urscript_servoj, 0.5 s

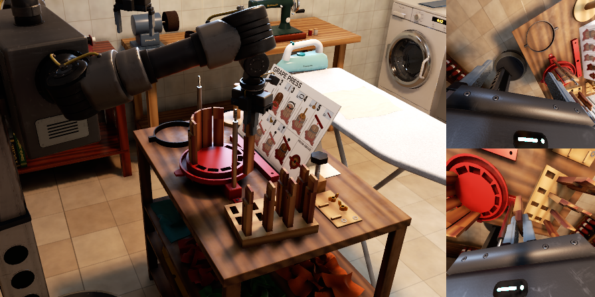R joints 110 27 -117 96 -71 16 -42, 551 -236 1048, -1 0 -100, 34 -94 0, 10. L joints 144 38 -128 116 -72 36 -161, 450 308 1220, 0 0 -100, 65 -76 0, 110. Torso joints 802. Base. Camera -183 -1204 1681, 48 72 -50, 84 -55 1
servoj([1.9275, 0.4747, -2.0435, 1.6841, -1.2413, 0.2841, -0.7403]) # right
rq_move(231) # right
servoj([2.5189, 0.6705, -2.2377, 2.0269, -1.2603, 0.6289, -2.8029]) # left
rq_move(0) # left
set_torso([0.802])
set_base([0.000, 0.000, 0.0000])

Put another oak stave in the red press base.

servoj([1.8711, 0.1223, -2.0112, 1.3440, -1.2432, 0.3751, 0.3445]) # right
rq_move(255) # right
servoj([2.5193, 0.6715, -2.2381, 2.0264, -1.2605, 0.6295, -2.8040]) # left
set_base([0.000, 0.000, -0.0003])
